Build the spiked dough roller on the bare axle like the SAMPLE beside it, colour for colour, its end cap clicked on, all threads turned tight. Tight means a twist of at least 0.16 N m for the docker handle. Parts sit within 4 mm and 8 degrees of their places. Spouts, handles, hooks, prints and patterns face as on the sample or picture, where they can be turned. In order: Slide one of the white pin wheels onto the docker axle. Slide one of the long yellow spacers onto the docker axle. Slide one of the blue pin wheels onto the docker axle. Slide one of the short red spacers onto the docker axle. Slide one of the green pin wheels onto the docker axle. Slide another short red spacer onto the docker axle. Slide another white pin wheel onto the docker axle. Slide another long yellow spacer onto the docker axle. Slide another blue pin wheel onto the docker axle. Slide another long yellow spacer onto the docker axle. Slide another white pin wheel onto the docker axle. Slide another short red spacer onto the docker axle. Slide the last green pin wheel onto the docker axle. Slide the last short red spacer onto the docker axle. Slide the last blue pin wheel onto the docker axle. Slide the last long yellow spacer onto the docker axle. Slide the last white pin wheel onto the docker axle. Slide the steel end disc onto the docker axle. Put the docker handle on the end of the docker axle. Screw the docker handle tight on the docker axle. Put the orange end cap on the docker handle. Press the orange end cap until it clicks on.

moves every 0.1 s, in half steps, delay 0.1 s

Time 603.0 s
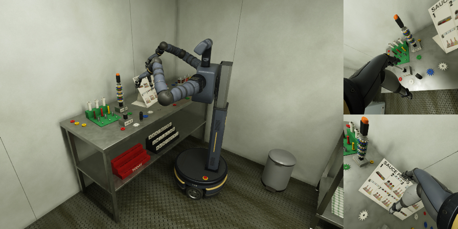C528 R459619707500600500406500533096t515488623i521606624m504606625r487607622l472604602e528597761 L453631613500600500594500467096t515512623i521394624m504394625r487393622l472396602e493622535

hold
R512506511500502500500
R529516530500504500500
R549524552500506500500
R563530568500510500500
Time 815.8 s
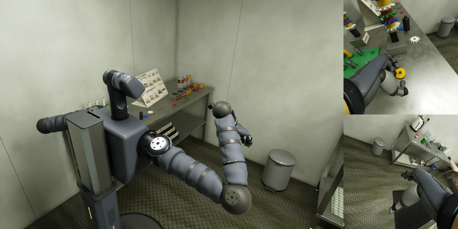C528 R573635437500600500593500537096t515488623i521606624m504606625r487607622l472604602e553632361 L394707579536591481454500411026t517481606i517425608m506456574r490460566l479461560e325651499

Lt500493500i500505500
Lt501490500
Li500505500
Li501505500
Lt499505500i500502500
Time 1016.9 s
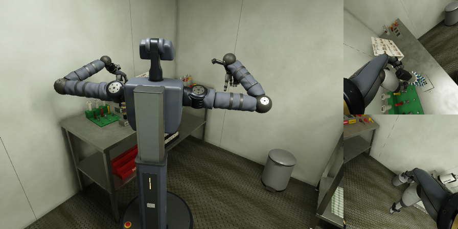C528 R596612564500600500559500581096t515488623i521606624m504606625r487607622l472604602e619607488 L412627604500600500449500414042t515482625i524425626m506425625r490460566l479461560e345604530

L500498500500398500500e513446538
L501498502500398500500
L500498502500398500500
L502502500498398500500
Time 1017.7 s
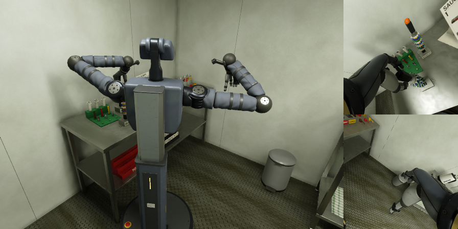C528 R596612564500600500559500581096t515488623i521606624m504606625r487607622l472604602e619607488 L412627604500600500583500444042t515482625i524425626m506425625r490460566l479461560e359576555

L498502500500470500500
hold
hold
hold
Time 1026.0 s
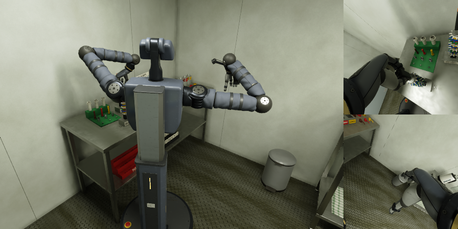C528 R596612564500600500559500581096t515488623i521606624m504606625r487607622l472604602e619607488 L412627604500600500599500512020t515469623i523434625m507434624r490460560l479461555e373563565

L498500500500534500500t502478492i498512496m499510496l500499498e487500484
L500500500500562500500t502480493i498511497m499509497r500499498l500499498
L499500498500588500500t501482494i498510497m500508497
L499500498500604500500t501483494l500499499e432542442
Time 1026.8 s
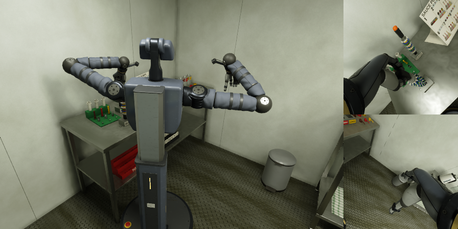C528 R596612564500600500559500581096t515488623i521606624m504606625r487607622l472604602e619607488 L413627604500600500549500413021t515470623i523434625m506434624r490459557l478459551e355578547

L498500500500602498500
L500500500500600498500
L500500500500602500500
L498500500498602500500
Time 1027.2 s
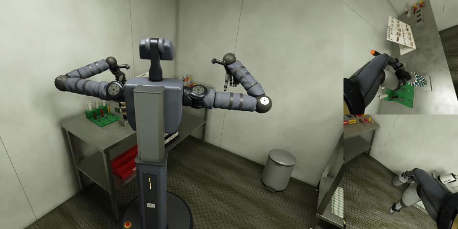C528 R596612564500600500559500581096t515488623i521606624m504606625r487607622l472604602e619607488 L412627604499600500473500404021t516470623i523434625m506435624r490457556l478459551e345600533

L498500500499600498500
L500500500499600498500
L500500502499602498500
L500500502498606500500
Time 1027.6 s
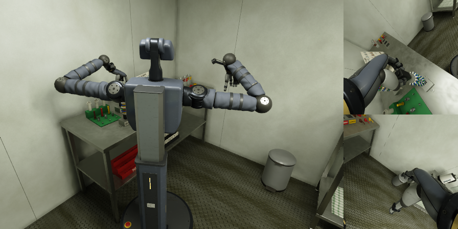C528 R596612564500600500559500581096t515488623i521606624m504606625r487607622l472604602e619607488 L412627604499600500414499450021t516470623i523434625m505435624r490457556l478459551e345602532

L500500502500608500500
L502500500500610500500t501478492e533442574
L502500500500610500500
L500500500500610500500e548452580
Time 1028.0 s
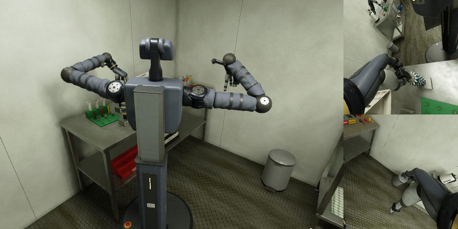C528 R596612564500600500559500581096t515488623i521606624m504606625r487607622l472604602e619607488 L412627604500600500404500530021t516470624i523434625m505435624r490457556l478459551e350591546

L500500500500612500500
L500500500500612500500e554468572
L500500500500598500500e550470556
L500500500500578500500
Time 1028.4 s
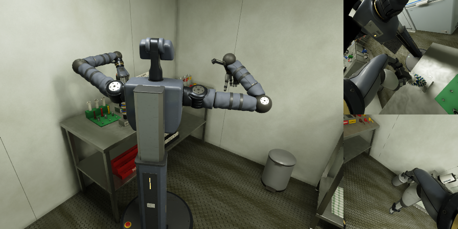C528 R596612564500600500559500581096t515488623i521606624m504606625r487607622l472604602e619607488 L412628604501600500458500591021t515470623i523434625m505435624r490457556l478459551e361583562

L500500500500550500500
hold
hold
Lt500478493i499512497
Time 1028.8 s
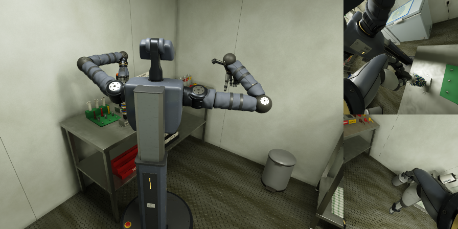C528 R596612564500600500559500581096t515488623i521606624m504606625r487607622l472604602e619607488 L412628604501600500487501599021t515470623i523434625m505435624r490457556l478459551e366580568

hold
Le504486499
L500500500500502500500e510468494
Lt501480493i499510497m500509497e512462493
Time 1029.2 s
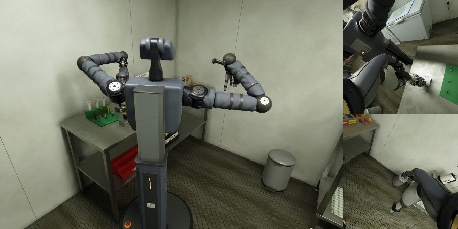C528 R596612564500600500559500581096t515488623i521606624m504606625r487607622l472604602e619607488 L412627604500600500487501599021t514470624i524435625m505435624r490457556l478459551e367579568

Lt501481494i499509497m500508497e514464493
Lt501482494e515462491
Lt501483494e516464494
Lt501483495
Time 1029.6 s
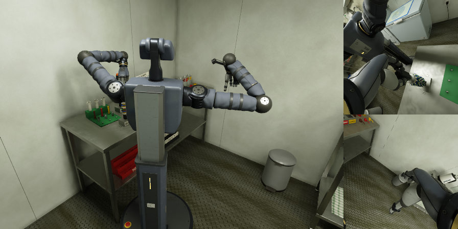C528 R596612564500600500559500581096t515488623i521606624m504606625r487607622l472604602e619607488 L412627604501600500488500599021t514470624i524435625m506434625r490457556l478459551e370571566

hold
Lt502480493i498510497m500509496
hold
Lt502479493
Lt501483495i499509498m500508498
Lt500494498i500503499m500503499
Lt500501500i500499500m500499500
Lt500502500i500498500m500498500
Lt500503500i500497500m500497500
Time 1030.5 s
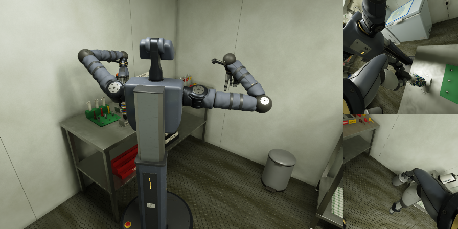C528 R596612564500600500559500581096t515488623i521606624m504606625r487607622l472604602e619607488 L412627604501600500488500599024t514472624i524433625m506433625r490457556l478459551e371568566

Lt500504500i500496500m500496500
Lt500509500i500492500m500492500r500501502l501502502
Li500494500m500494500r500502506l501502505
Lr500501505l500501504
Li500499500r500501503l500501503
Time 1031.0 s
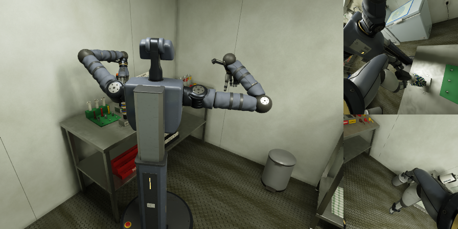C528 R596612564500600500559500581096t515488623i521606624m504606625r487607622l472604602e619607488 L412628604501600500488500599039t514479624i524426625m506426625r490458558l479460553e371568566

Lr500502503l500500502
Li500499500r500502504
L500500500500496500500r500501503l500500502
L500500500500478500500r500500502e483518494
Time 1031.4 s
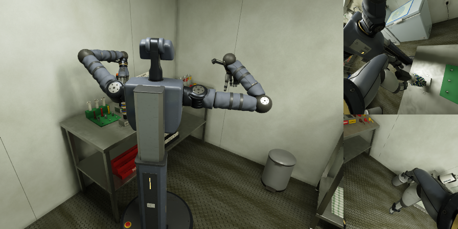C528 R596612564500600500559500581096t515488623i521606624m504606625r487607622l472604602e619607488 L412628604500600500487500599042t514482624i524425625m506425625r490461564l478461557e371568566

L498500500500452500500r500499501l500500502e462544486
L498500500500424500500r500499501e443568471
L498500500502402500500r500499501l501500502e436574453
L496500499500392500500
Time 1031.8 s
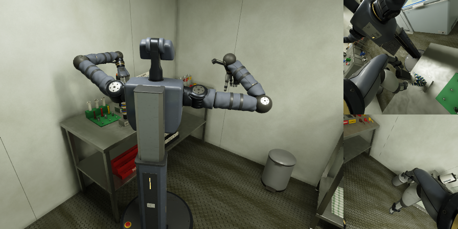C528 R596612564500600500559500581096t515488623i521606624m504606625r487607622l472604602e619607488 L413628604500600500446500584042t514482624i524424625m506425625r490460565l478461559e363577563

L499498498500390500500
L502498499500388500500
L502498499500388500500
L500500498500392500500
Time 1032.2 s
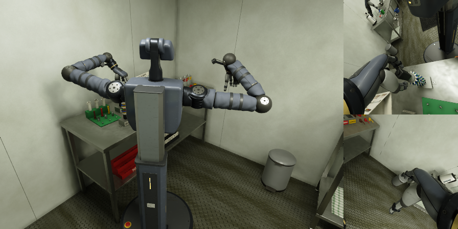C528 R596612564500600500559500581096t515488623i521606624m504606625r487607622l472604602e619607488 L412628604499600500401499514042t514482624i524424625m506425625r490460566l479461560e351589547

L500500500500394498500
L500500500500396498500
L502498499500398500500
L502498499500400500500
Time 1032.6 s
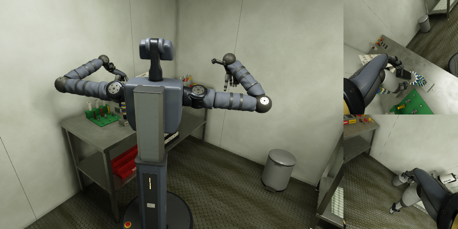C528 R596612564500600500559500581096t515488623i521606624m504606625r487607622l472604602e619607488 L412628604500600500421500439042t514482624i524424625m506425625r490460566l479461560e345602533

L500500500500400500500
L500500502500398500500
L501500502500398500500e512444540
L500500502498398500500
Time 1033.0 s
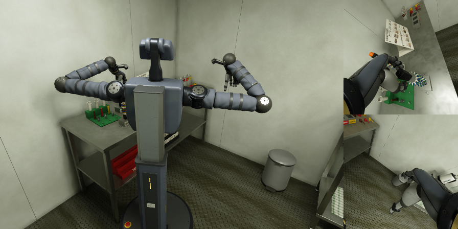C528 R596612564500600500559500581096t515488623i521606624m504606625r487607622l472604602e619607488 L412627604500600500486500401042t514482624i524424625m506425625r490460566l479461560e345602532

L500498502500394500500
L502500500500390500500
L502500500498388500500e568404590
L500502500498388501500
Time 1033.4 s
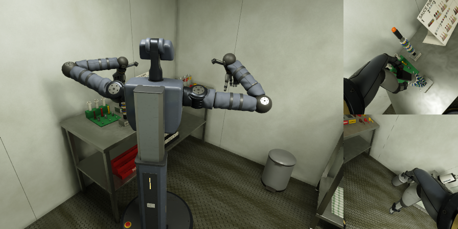C528 R596612564500600500559500581096t515488623i521606624m504606625r487607622l472604602e619607488 L412627604501600501562500422042t514482624i524424625m506425625r490460566l479461560e353584547

L500502500498388501500e576432573
L502500500498394500500e572438551
L500498500498412500500e558452533
L500500500500438502500e541462517
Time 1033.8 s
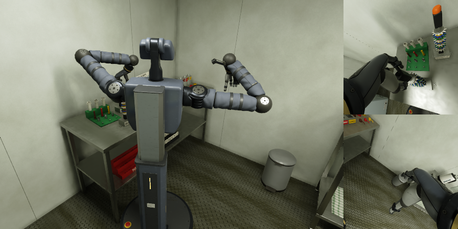C528 R596612564500600500559500581096t515488623i521606624m504606625r487607622l472604602e619607488 L412627604500600500600500492042t514482624i524424625m506425625r490460566l479461560e368568562

L498500500500468500500
hold
hold
hold
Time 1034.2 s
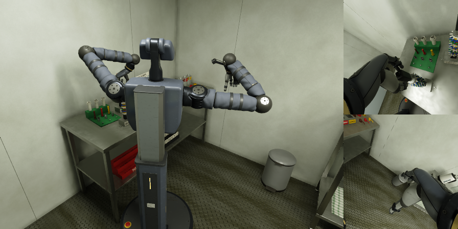C528 R596612564500600500559500581096t515488623i521606624m504606625r487607622l472604602e619607488 L412627604500600500599500513042t514482624i524424625m506425625r490460566l479461560e373563564

Lt501495500i500505500m500505500
Lt501489500i500511500m500511500
Li500511500
L500500500t501494500i500502500m500502500l500500499
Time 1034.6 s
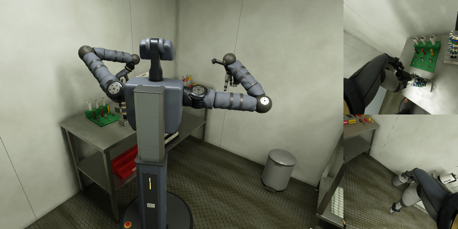C528 R596612564500600500559500581096t515488623i521606624m504606625r487607622l472604602e619607488 L412627604500600500599500513029t515475624i524431625m506432625r490460566l479461560e373563564

Lt502482495i499506498m500506497r500500497l500500498
Lt503468487i498513495m499513494l500500497
Lt504464483i498518494m499517492r500500497
Lt504466484i498518494r500500497l501499497
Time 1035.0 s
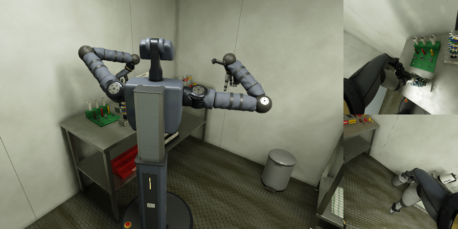C528 R596612564500600500559500581096t515488623i521606624m504606625r487607622l472604602e619607488 L412627604500600500599500513020t515469623i523434625m506434624r490460564l479461557e373563564

L500500500500508500500t504465484i498520493m499520492r500500497
L500500500500530500500t504467485m499519493r500500497l501499498
L500500498500556500500t503470487i498518494m500517493r500500497l500500498e475506477
L499500498500582500500t502472489i498514496m500514495l500500498
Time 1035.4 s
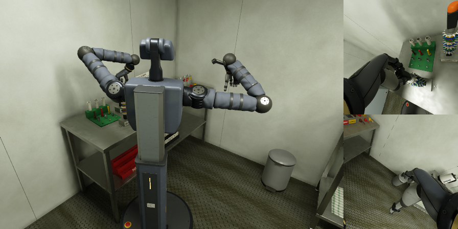C528 R596612564500600500559500581096t515488623i521606624m504606625r487607622l472604602e619607488 L413627604500600500600500496020t516469623i524434625m505435625r490460560l479460555e372564563

L498500500500602500500t501476491i498512496m500512495r500499497l500500498
L498500500500610500500t501480493i498510497m499510496l500499498e425560431
L498502500500610500500t500483494m499509496
L500502500500608500500t500484495i499509498m499508497r499499499l500499499
